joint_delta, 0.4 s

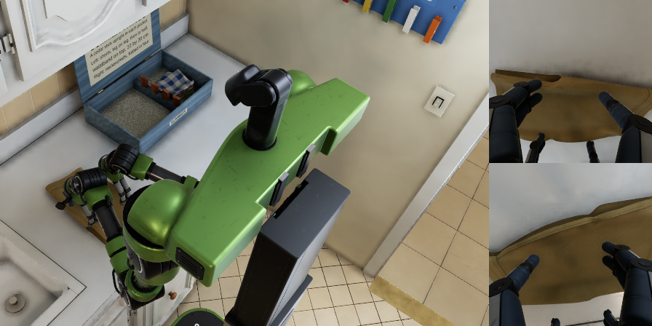R joints -20 7 94 164 66 26, 548 -74 59, -3 1 -100, -100 7 3, 95, tips 0 -57 146, 12 55 147, -12 56 147. L joints -21 8 95 -14 -68 -159, 549 63 74, -3 1 -100, 100 -2 -3, 85, tips 0 52 145, 12 -50 147, -12 -51 147. Torso joints 757. Base. Camera -259 630 1539, 28 -58 -77, -79 -59 15

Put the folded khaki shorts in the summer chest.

R511494504501496494490t500507500i500495500m500493500 L485514458501531507501t500500500i500499500m500499500 B500500500
